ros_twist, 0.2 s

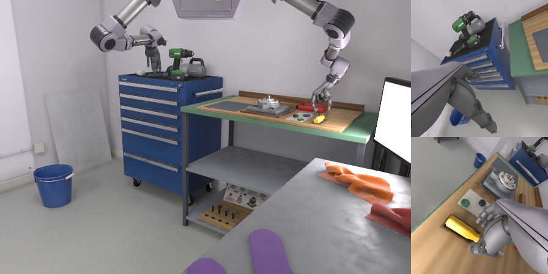R 261 -537 921, -8 -19 -98, 41 89 -21, 47, tips 15 16 124, 23 78 125, 5 78 125, -11 40 66, -27 38 60. L 320 360 1078, 0 0 -100, -99 -17 0, 96, tips 15 12 123, 26 -105 124, 5 -106 125, -16 -106 122, -40 -102 103. Base. Camera -1439 -279 1243, 94 19 -29, 20 -98 1

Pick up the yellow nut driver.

right_twist: {linear: {x: -0.034, y: 0.017, z: -0.074}, angular: {x: 0.00, y: 0.00, z: 0.00}}
right_gripper: {position: 0.047}
right_thumb: {thumb_x: 0.000, thumb_y: 0.000, thumb_z: 0.000}
right_index: {index_x: 0.000, index_y: 0.000, index_z: 0.000}
right_middle: {middle_x: 0.000, middle_y: 0.000, middle_z: 0.000}
right_ring: {ring_x: 0.000, ring_y: 0.000, ring_z: 0.000}
right_little: {little_x: 0.000, little_y: 0.000, little_z: 0.000}
left_twist: {linear: {x: 0.000, y: 0.000, z: 0.000}, angular: {x: 0.00, y: 0.00, z: 0.00}}
left_gripper: {position: 0.096}
left_thumb: {thumb_x: 0.000, thumb_y: 0.000, thumb_z: 0.000}
left_index: {index_x: 0.000, index_y: 0.000, index_z: 0.000}
left_middle: {middle_x: 0.000, middle_y: 0.000, middle_z: 0.000}
left_ring: {ring_x: 0.000, ring_y: 0.000, ring_z: 0.000}
left_little: {little_x: 0.000, little_y: 0.000, little_z: 0.000}
cmd_vel: {linear: {x: 0.000, y: 0.000}, angular: {z: 0.00}}
